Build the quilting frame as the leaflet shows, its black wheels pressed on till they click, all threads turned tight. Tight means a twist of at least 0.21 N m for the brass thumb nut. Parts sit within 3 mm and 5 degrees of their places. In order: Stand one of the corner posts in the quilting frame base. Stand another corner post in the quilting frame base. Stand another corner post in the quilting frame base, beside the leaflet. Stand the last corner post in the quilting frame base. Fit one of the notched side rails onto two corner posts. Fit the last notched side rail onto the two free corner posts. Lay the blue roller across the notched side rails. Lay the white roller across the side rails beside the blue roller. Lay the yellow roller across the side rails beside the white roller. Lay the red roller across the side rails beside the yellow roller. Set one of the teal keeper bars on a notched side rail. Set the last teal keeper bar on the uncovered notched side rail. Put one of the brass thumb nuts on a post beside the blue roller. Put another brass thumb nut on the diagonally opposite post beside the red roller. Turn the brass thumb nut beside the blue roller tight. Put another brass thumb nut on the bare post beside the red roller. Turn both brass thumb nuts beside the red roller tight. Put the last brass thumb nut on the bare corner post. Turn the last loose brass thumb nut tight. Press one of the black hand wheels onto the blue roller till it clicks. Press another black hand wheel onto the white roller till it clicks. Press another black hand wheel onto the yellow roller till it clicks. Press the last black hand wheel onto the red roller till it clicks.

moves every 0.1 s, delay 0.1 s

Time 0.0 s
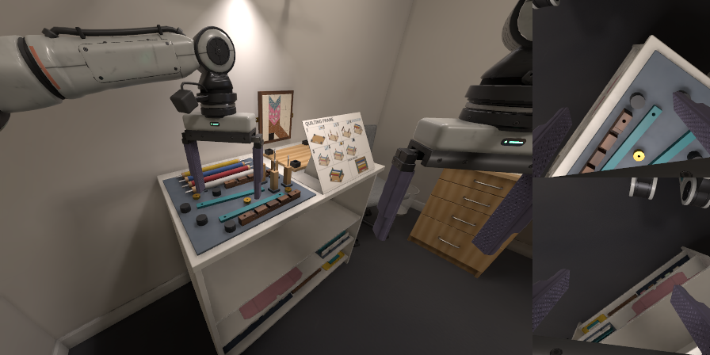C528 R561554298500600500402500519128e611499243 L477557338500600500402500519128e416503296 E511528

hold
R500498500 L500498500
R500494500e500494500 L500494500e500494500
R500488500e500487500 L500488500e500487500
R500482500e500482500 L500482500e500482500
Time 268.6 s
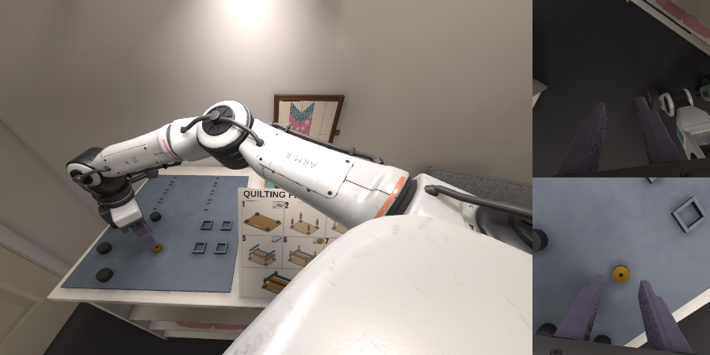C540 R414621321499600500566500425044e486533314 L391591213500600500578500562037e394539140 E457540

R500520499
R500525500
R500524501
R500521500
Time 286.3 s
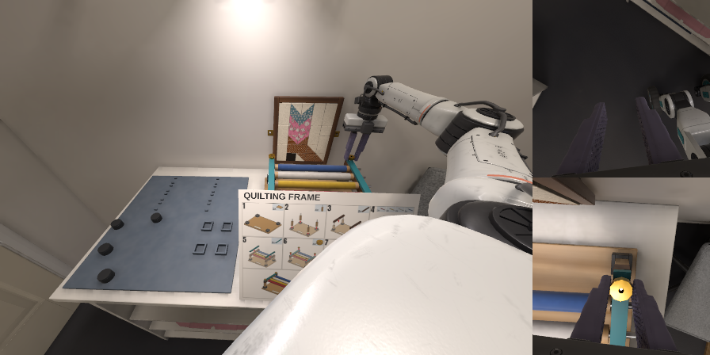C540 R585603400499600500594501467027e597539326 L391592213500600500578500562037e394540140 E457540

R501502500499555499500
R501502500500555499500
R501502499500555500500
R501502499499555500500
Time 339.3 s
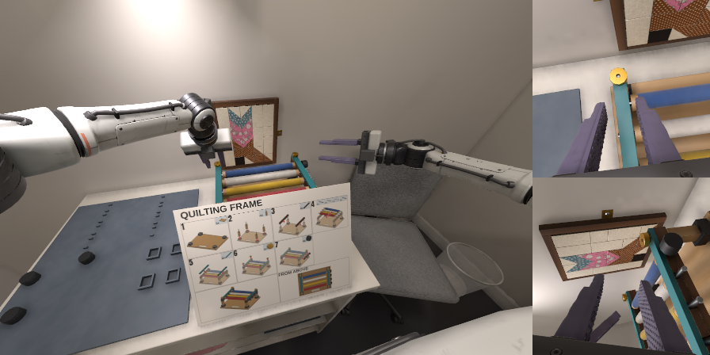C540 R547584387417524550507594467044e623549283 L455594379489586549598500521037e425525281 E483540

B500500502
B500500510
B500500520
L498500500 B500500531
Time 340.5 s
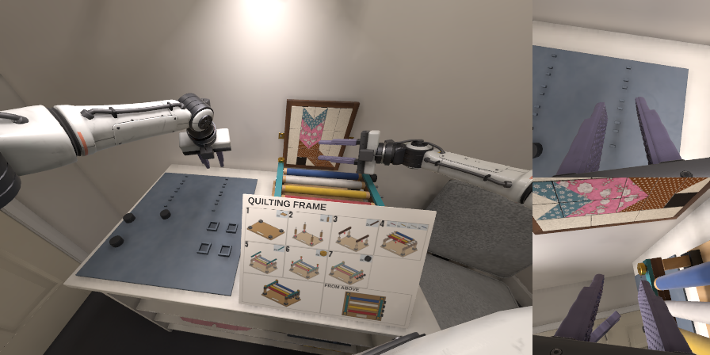C540 R547584387417524550507594467044e623549283 L454594378489586549598500521037e425524280 E483540

B500500579
B500500578
B500500574
B500500570
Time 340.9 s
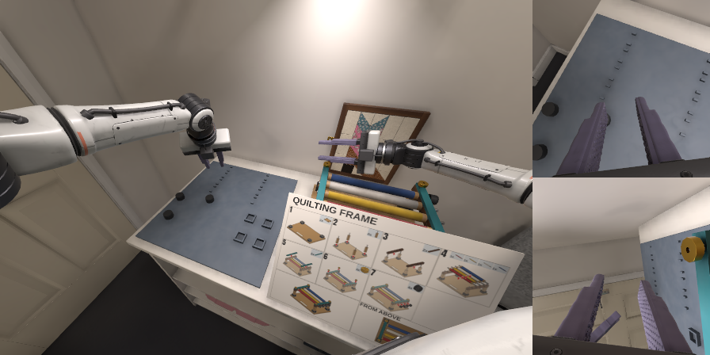C540 R547584387417524550507594467044e623549283 L454594378490586549598500521037e425524280 E483540

B500500564
B500500557
R501500499 B500500548
L501500500 B500500539
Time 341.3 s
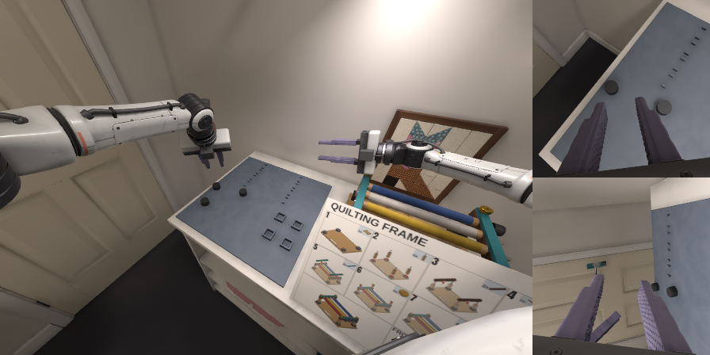C540 R547584387417524550507594467044e623549283 L454594378490586549598500521037e425524280 E483540

R502500500 B500500530
B500500520
R501500500 L501500501 B500500509
R502500499 L502500501
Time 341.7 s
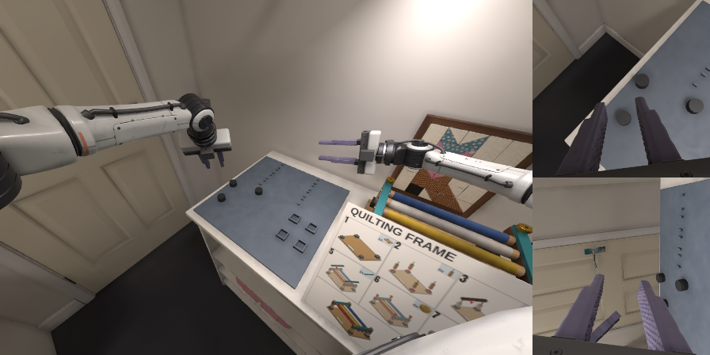C540 R547584387417524550507594467044e623549283 L454594379490586549598500521037e425524280 E483540

hold
hold
hold
R492505500500501494500 L493500486498500500500
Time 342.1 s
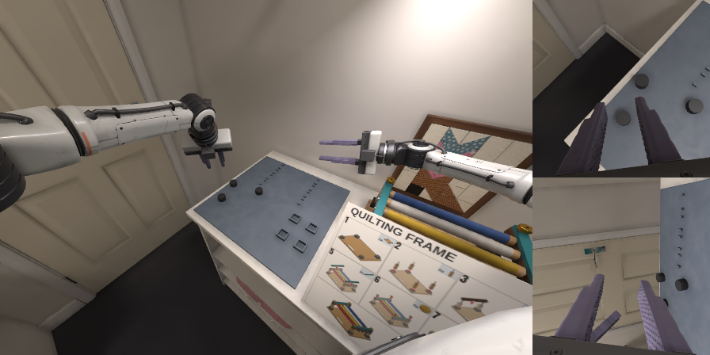C540 R548584387417524550507594467044e623549283 L455594379489587549598500521037e426524281 E483540

R485511501501501488500 L485500471496500499500
R479513501501502485500 L478500460495500498500
R476515502501502483500 L476500454494500498500
R476515502502503481500 L476501452494500499500e461485476
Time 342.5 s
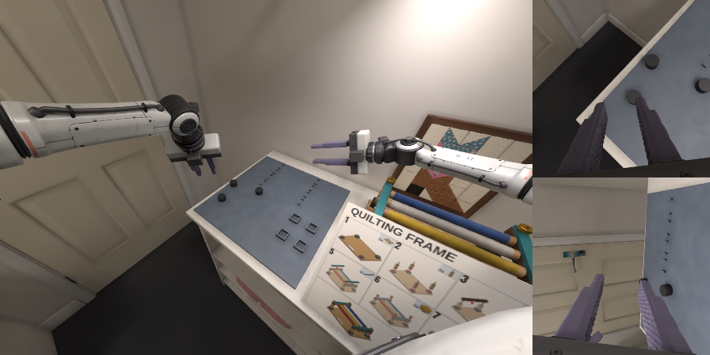C540 R539590387425540552526591467044e622547286 L447594363491590544598500521037e410519274 E483540

R476515502502503481506 L476501451493500499500e464486474
R477515502502502482500 L476500451493500498500e467488473
R478515502501502482500e480476523 L476500453493500498500
R479515502501503481500e477476524 L476501453493500499500
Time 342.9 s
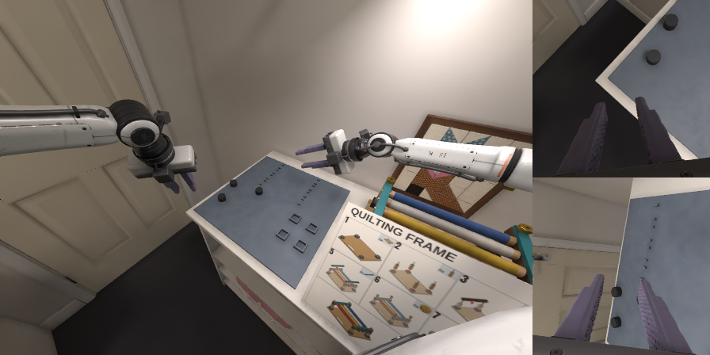C540 R529596388440558556549581469050e615539294 L436594343493593536598500521037e395514262 E483540

R479514503502503481500 L475501451493500499500
R479515503502503481500 L475501451493500499500
R479514503502503481500 L475500451492500499500
R478513503502504481500 L475500451492500498500
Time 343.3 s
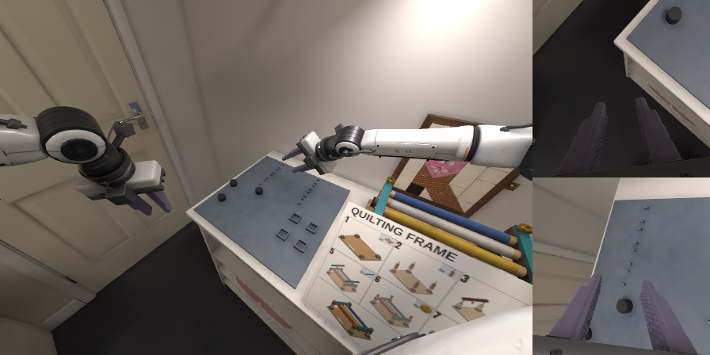C540 R519602389461570559569565469050e603533305 L425594322494596527598500521037e382513247 E483540

R478513502502504482500 L475500451493500498500
R478513502502503482500 L475501451493500499500e479504460
R479514502501502481500 L475500451493500499500e483505460
R478514501501502481500 L476500451493500499500
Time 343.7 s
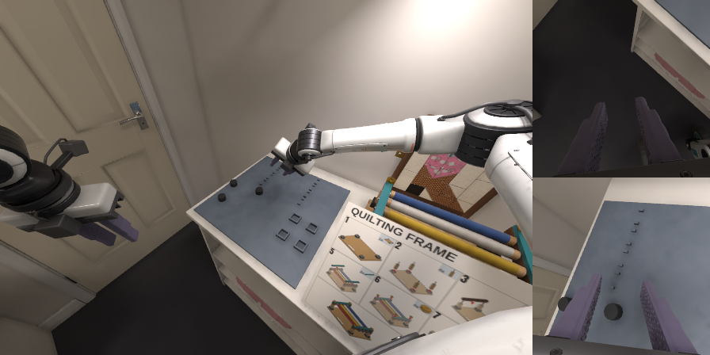C540 R509608390484577562583545467050e583532315 L414594301496598518598500521037e372516229 E483540

R478514501502503481500 L475501451493500499500
R478514501502503481500 L475500451493500499500
R479515501501502482500 L475500452492500499500
R479516501502502482500 L475500452492500499500
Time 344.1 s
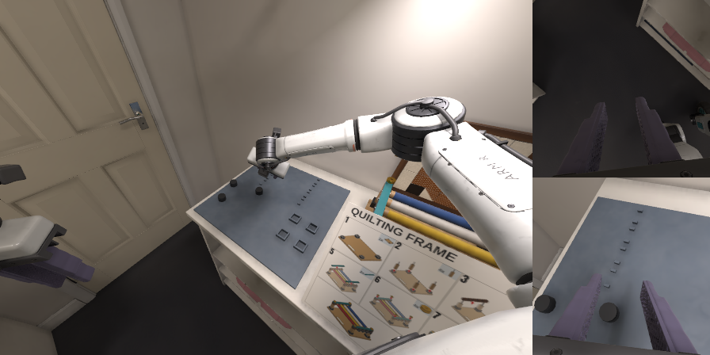C540 R500614390508576564591520464050e558534319 L404594280498600509598500521037e367524209 E483540

R480518501502502482500 L476499454493500499500
R483518500501502486500 L480500462495500499500
R489516500501501490500 L486500472496500499500
R495511501501500495500 L493500485
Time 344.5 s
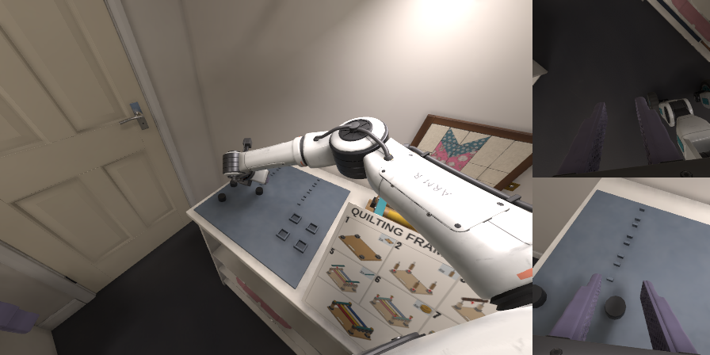C540 R493622391526572565592501461050e536543316 L396594263500600502598499521037e367534193 E483540

L497500495
hold
L500500500
R500501500
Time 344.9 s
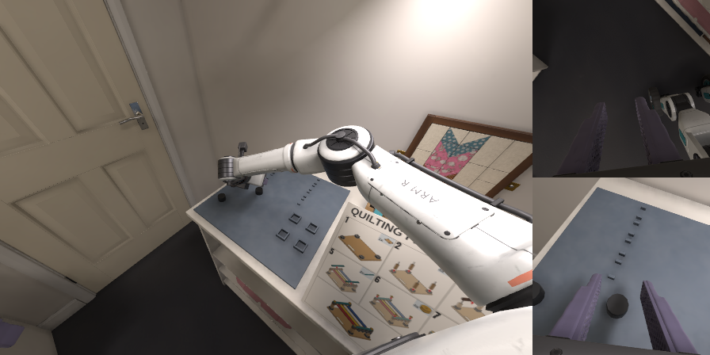C540 R492623391527571565592500462050e535544315 L395594262500600501598500521037e367535192 E483540

R501509500 L500500500499500500500
R501519500
R501524500
R500523500 L500500500
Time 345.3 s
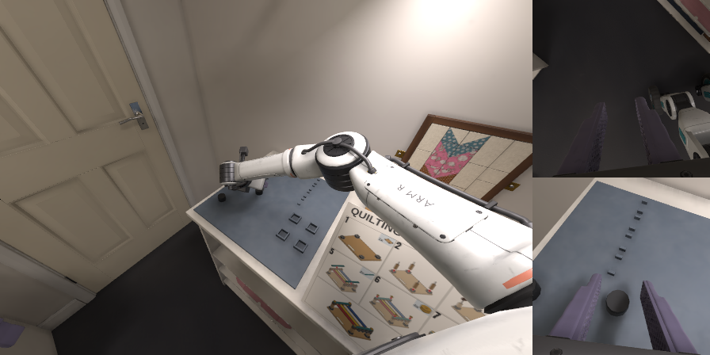C540 R493630391527571565592500462050e534548315 L395594262500600500598500521037e366535193 E483540

R500520499
R499517499500500500460
R500511500500500500460
R500504500500500500460
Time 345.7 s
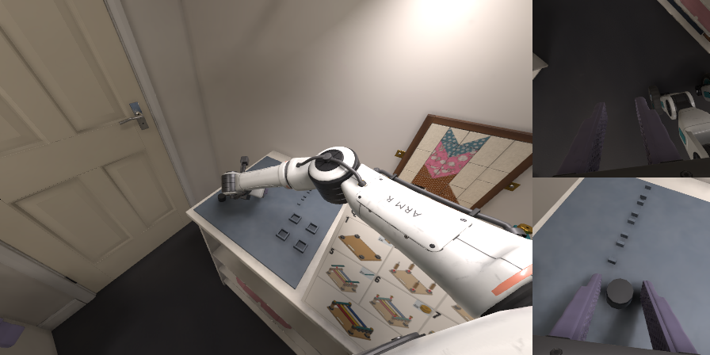C540 R493637391527571565592500462050e531553313 L395594262500600500598500521037e366535193 E483540

R500501500
R500500500500500500463
hold
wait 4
R500485500e503485503
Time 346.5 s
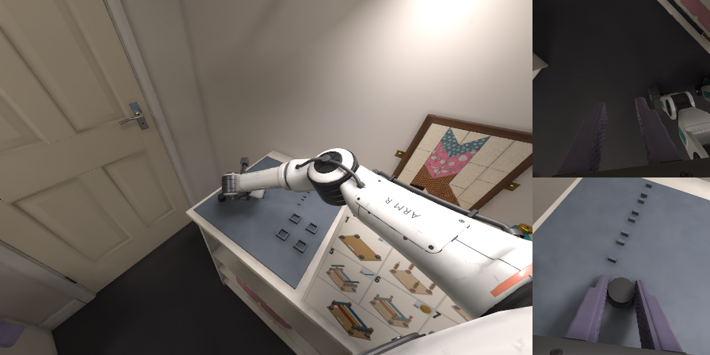C540 R493637391527571565592500462033e531553313 L395594262500600500598500521037e366535193 E483540

R500468500
R500455500
R501450500
R500447500
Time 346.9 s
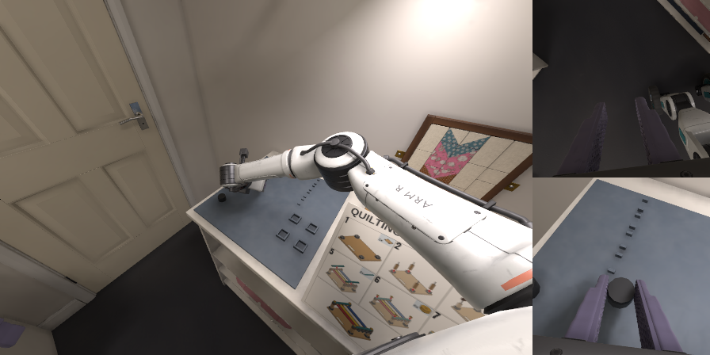C540 R493623391527571565592500462033e536541316 L395594262500600500598500521037e366535193 E483540

R500447500
R500448500
R501450501
R500460500
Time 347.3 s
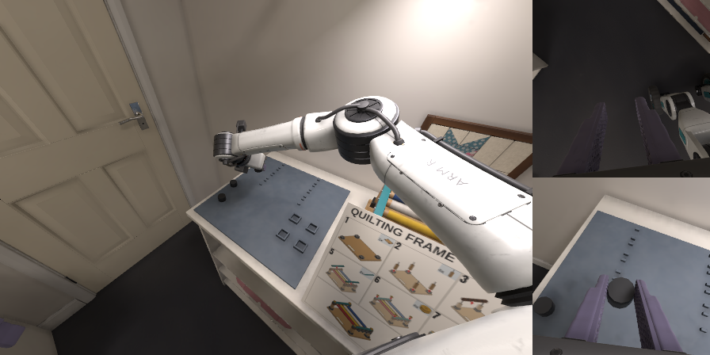C540 R493600391527571565592500462033e540528316 L395594262500600500598500521037e366535193 E483540

R500472500
R500485500
hold
hold
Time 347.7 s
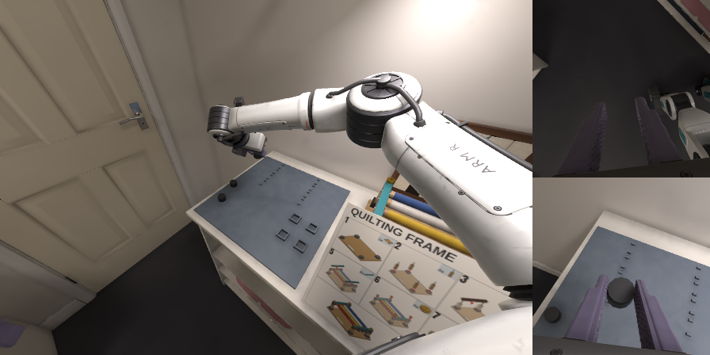C540 R493589391527571565592500462033e541524316 L395594262500600500598500521037e366535193 E483540

hold
hold
B500500499
B500500493
B500500483
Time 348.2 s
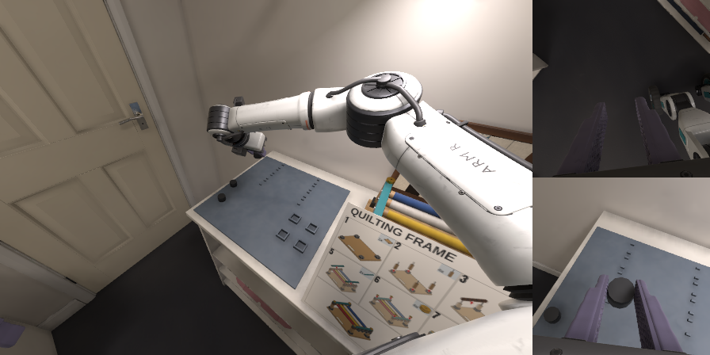C540 R493589391527571565592500462033e541524316 L395594262500600500598500521037e367535193 E483540

B500500470
R502500501 L501500501 B500500458
B500500448
B500500439
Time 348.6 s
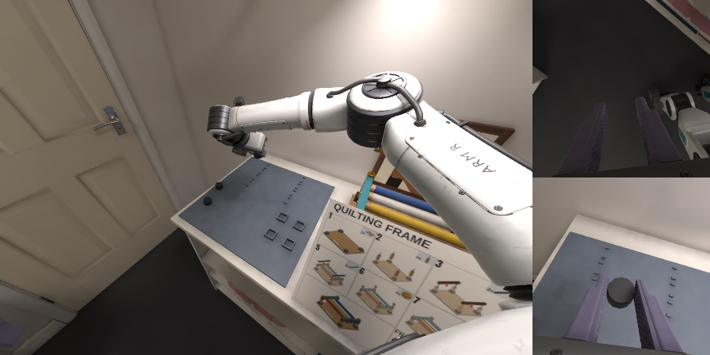C540 R493589391527571565592500462033e541524316 L395594262500600500598500521037e367535193 E483540

R501500500 B500500432
L500499501 B500500427
R501500500 B500500424
R501500500500501500500 B500500423
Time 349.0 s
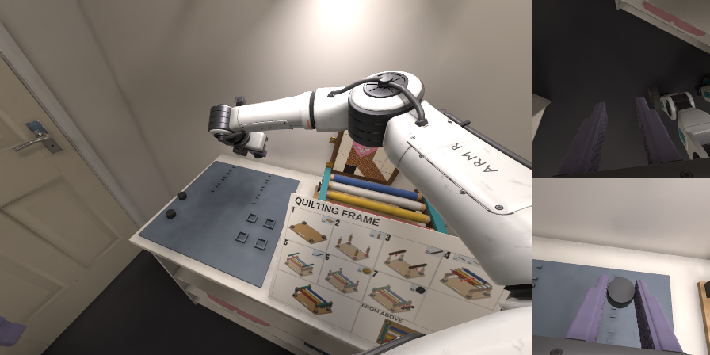C540 R493589391527571565592500462033e541524316 L395594262500600500598500521037e366534193 E483540

B500500425
B500500429
B500500434
R499500499 B500500441
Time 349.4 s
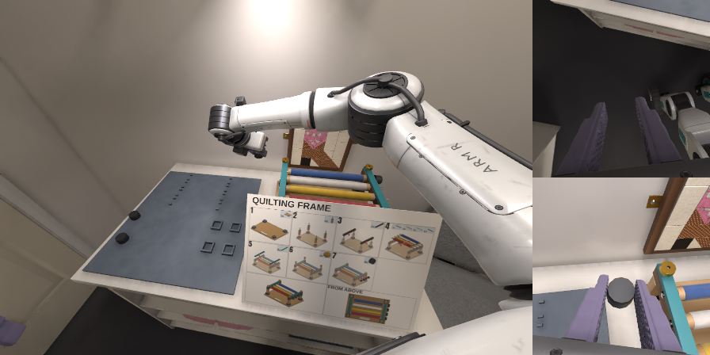C540 R494589391527571565592500461033e541524316 L395594262500600500598500521037e366534193 E483540

B500500451
L500500499 B500500462
R499500500 B500500474
R498500500 B500500486
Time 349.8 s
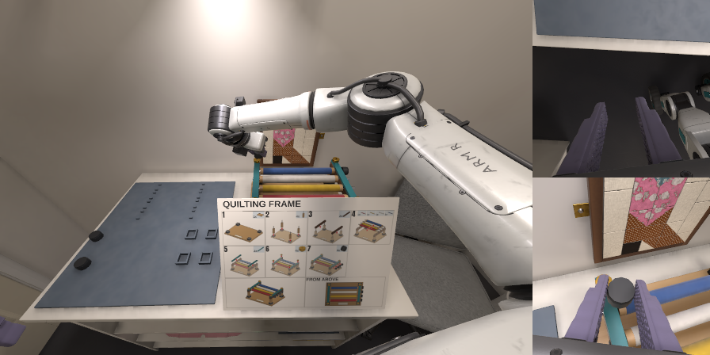C540 R493589391527571565592500461033e541524316 L395594262500600500598500521037e366534193 E483540

L499500499
hold
hold
R500500500500499500500
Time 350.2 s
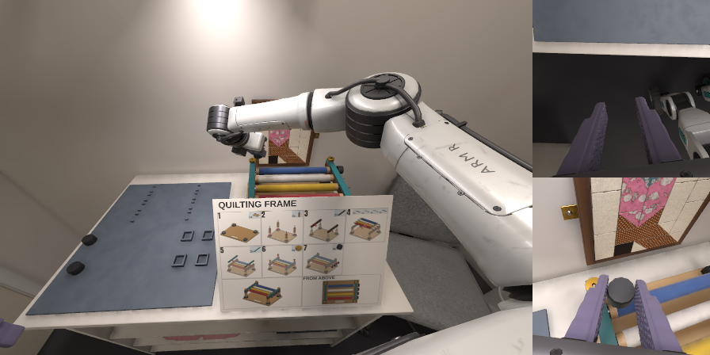C540 R493589391528571565592500461033e540524316 L395594262500600500598500521037e367535193 E483540

hold
hold
hold
R514501499500500506500 L510500513502501500500
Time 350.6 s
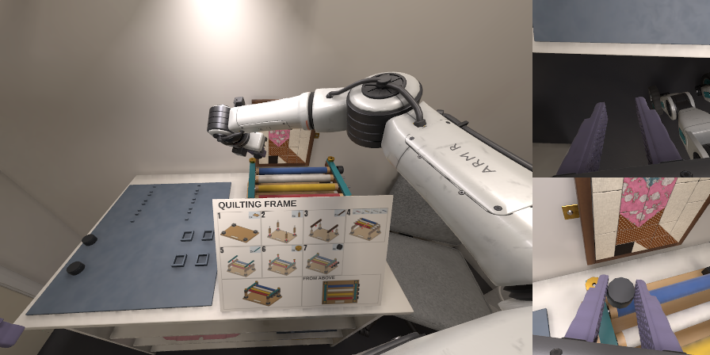C540 R493589391527571565592500462033e541524316 L395594262500600500598500521037e366535193 E483540

R530503498500500512500 L522500526503501500500
R542504498500499516500 L531499536504502501500
R546503497499499518500 L534499541506502501504
R546503495499499519500 L535500542507502501500e507474547
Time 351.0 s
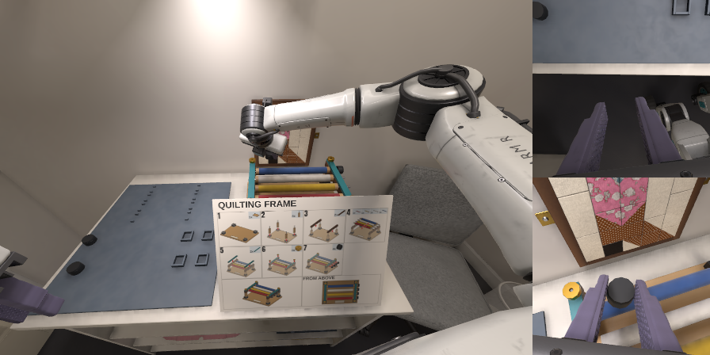C540 R509591389510575566591520463033e569522316 L406594276499600506598500518037e366525209 E483540

R547502495500500519500 L536500543506502500500e511475549
R548503496500500519500 L536499543506502500500
R548503497499499519500 L535500543507502500500
R547502496500499519500 L535500543507502500500
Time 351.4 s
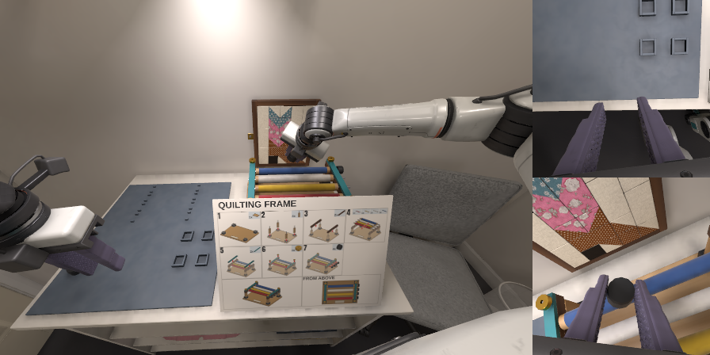C540 R529592387488575565581545464033e601528305 L422594295498599515599499515041e372516230 E483540

R547501496500500519500e554515457 L535499543506502500500e523488544
R548502496500500519500 L535499544507502501500e526489542
R548502496499499519500 L535500543507502501500e527494539
R547502496499499518500 L534500542506502500500e528497536
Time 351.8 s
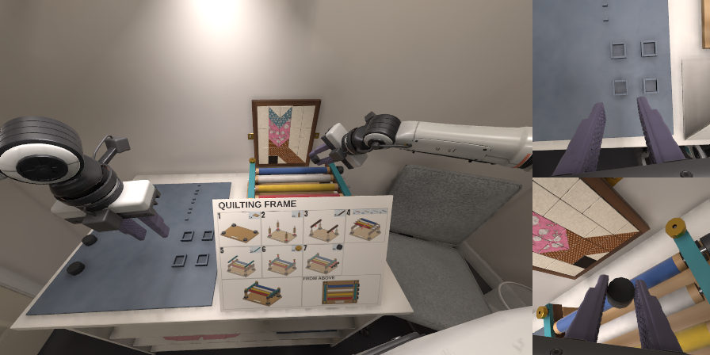C540 R550592385466568565565567464033e622535286 L437594313498597523599499512041e384512249 E483540

R545501496500499518500 L533499541506502500500
R541501497500499516500 L530499537506502500500
R536501497500500514500 L527499533506501500500
R532502497500500513500 L524499532505501500500
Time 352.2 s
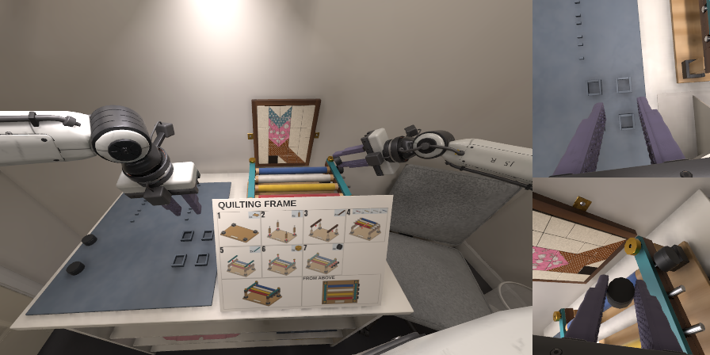C540 R568593384450558565547581464033e629539272 L451593329498595531600499510041e395513262 E483540

R531504497500499513500 L524499531505502501500
R530506497501499514500 L525500530505502501500e526502519
R527510497501499514500 L526499531505501500500e528501518
R524515497500499514500 L526499533505501500500e529504517
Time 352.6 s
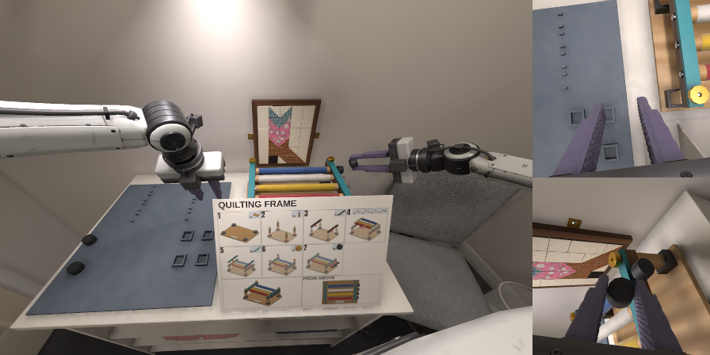C540 R581596383439546565530589465033e631541268 L462593343498593537600499507041e407514271 E483540

R521520498500499514500 L527500534505502500500e531506517
R509527499501499515500 L531501537506502500500e535510518
R495532500501500514500 L533501540506502501500e540513518
R485526501500501512500 L534505541506502501500e543518516
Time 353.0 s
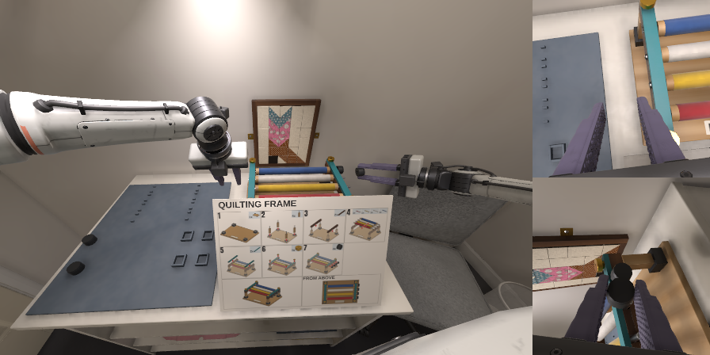C540 R585608382430532564511593466033e627543277 L475594359498590543600500505041e423518279 E483540

R481512500500501510500 L533509540507502500500e542520513
R486503499500500506500 L524515529506502500500
L513521516
R498499500 L505524507
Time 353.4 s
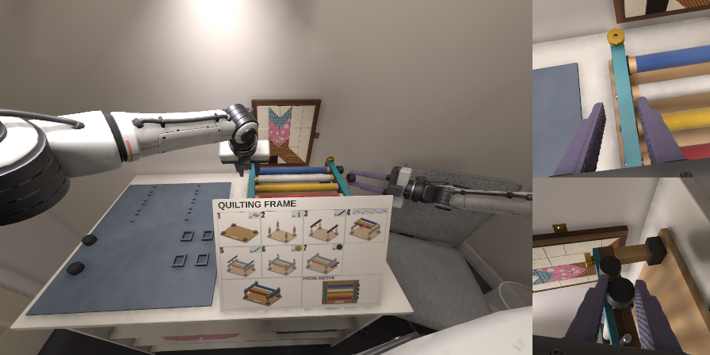C540 R580611381427525564502594466033e625546281 L486600371499587549600500502041e438527283 E483540

L501523503501500500500
L499515501
R500500500500500501500
hold
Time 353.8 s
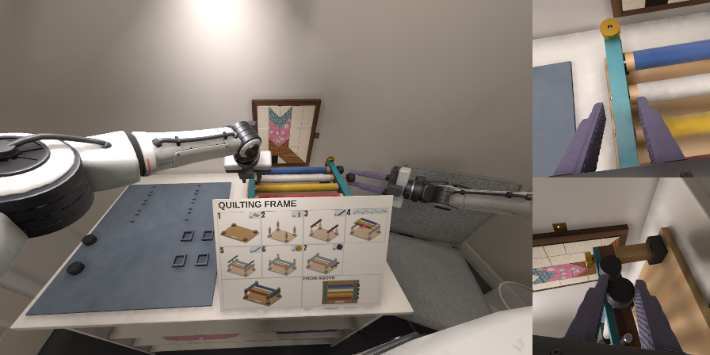C540 R580611382427525564502594466033e625546281 L486606372499587550600500502041e439531283 E483540

L500500499500500500460
hold
hold
hold
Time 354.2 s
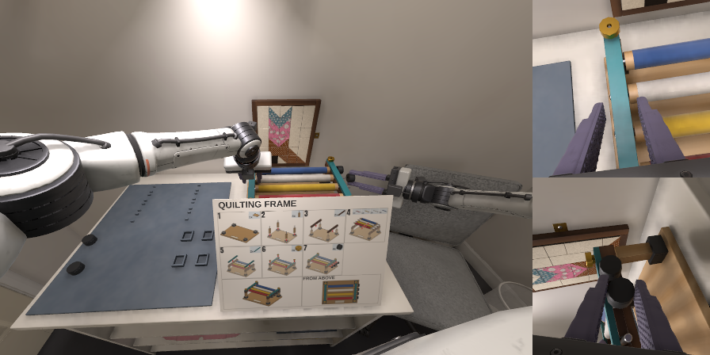C540 R580611382427524564501594466033e625546281 L486606372499587550600500502026e439531283 E483540

hold
hold
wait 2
R494499501
R489499501
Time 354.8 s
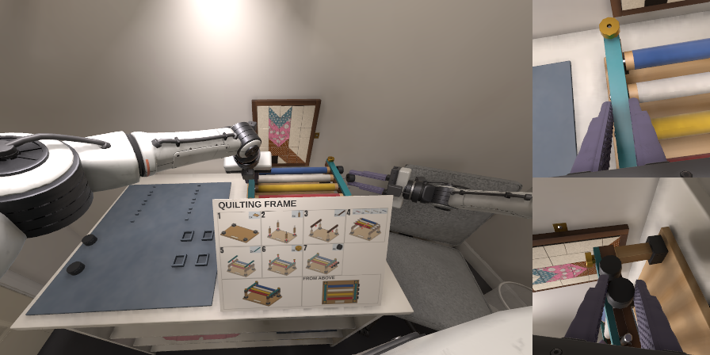C540 R579611382427525564501594466033e625546281 L486606372499587550600500502021e438531283 E483540

R486500500
R488500499
R493500500
R498500500
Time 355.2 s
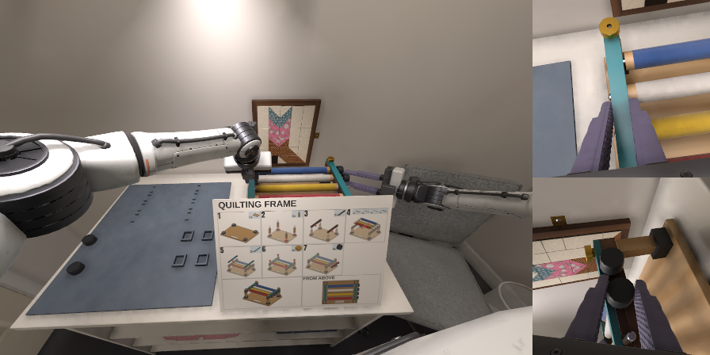C540 R574611382427525564501594466033e625546281 L486606372499587550600500502021e438531283 E483540

hold
hold
R495500500500499500500 L503500500
R490499500 L506500499500501499500
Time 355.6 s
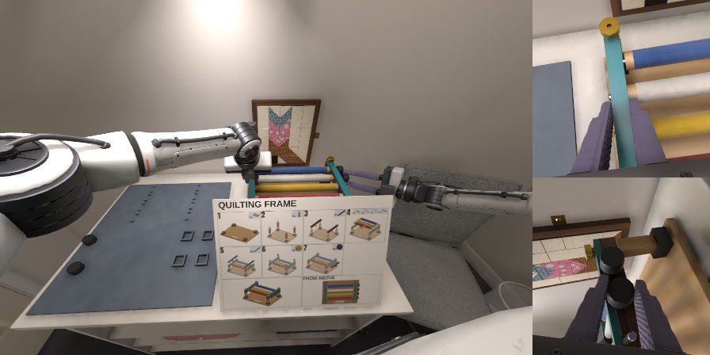C540 R574611382427525564502594466033e625546281 L486606372499587550600500502021e439531283 E483540

R487499499500498501500 L510501498500502498500
R484498499501497502500 L516501497500503496500
R479497499501495502500 L521501496500504495500
R475497498501494502500 L526501495500505494500
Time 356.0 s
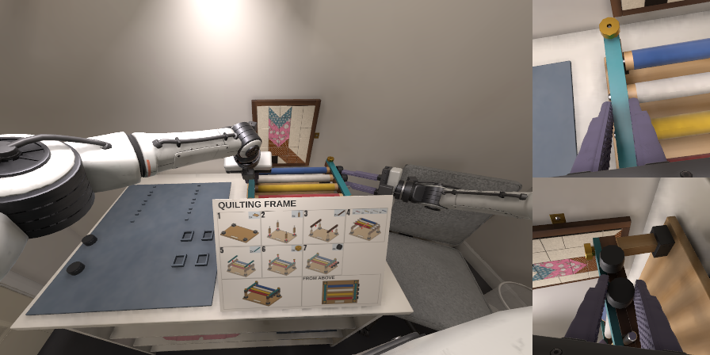C540 R573611382427525564502594466033e625546281 L486607372498587550600500503021e439532283 E483540

R471496498501494503500 L530501494500506493500
R468496498501493503500 L534501494
R467496498
L534501493
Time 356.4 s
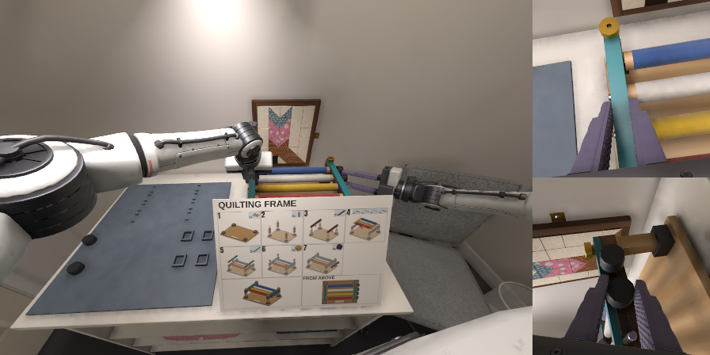C540 R573611382427525564502594466033e625546281 L486607372498587550600501503021e439532284 E483540

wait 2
R477497498500495503500 L526501495500505493500
R486498499500496502500 L518501496500504495500
R493498500500498501500 L511501497500502496500e499498500
R500499500500499501500 L505500499500501498500e499497499
